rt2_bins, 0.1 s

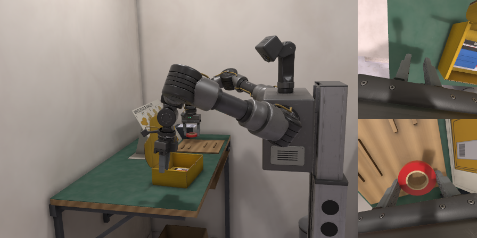R 570 -532 63, 0 0 -100, 100 -9 0, 72. L 499 234 118, 14 -2 -99, -10 -99 0, 27. Base. Camera 98 1395 553, 27 -94 -20, -96 -27 -4

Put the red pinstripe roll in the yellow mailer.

0 123 134 132 128 128 128 107 128 126 128 128 128 135 193 128 128 128
